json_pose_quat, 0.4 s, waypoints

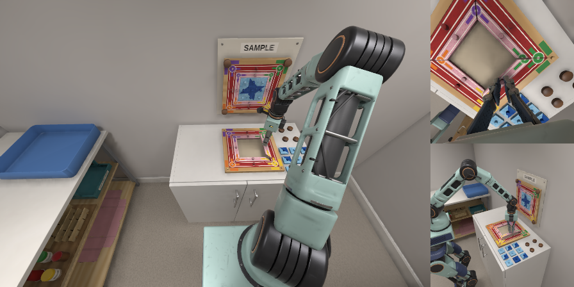R 534 -151 865, -1 0 -100, 86 -51 0, 12. Base. Camera -4 133 1509, 63 -1 -77, -2 -100 0
{"arm": {"position": [0.534, -0.151, 0.865], "rotation": [0.001, 0.868, 0.496, -0.004], "gripper": 0.012}, "base": [0.000, 0.000, 0.000]}

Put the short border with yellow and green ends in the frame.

{"arm": {"position": [0.535, -0.152, 0.865], "rotation": [0.003, 0.867, 0.497, -0.005], "gripper": 0.000}, "base": [0.000, 0.000, 0.001]}
